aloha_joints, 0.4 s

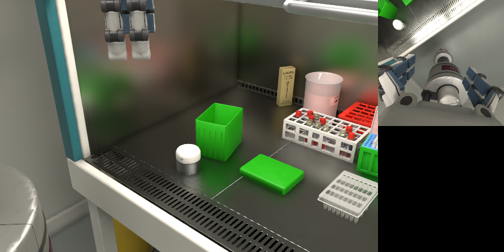R joints -22 -9 115 0 73 22, 313 117 417, 0 0 -100, 0 -100 0, 120. Torso joints 144. Camera 374 -407 562, 1 89 -46, 100 -3 -3
[-0.392, -0.151, 2.015, 0.000, 1.277, 0.391, 1.00, 0.144]

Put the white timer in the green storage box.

[-0.391, -0.151, 2.014, 0.000, 1.279, 0.390, 1.00, 0.116]
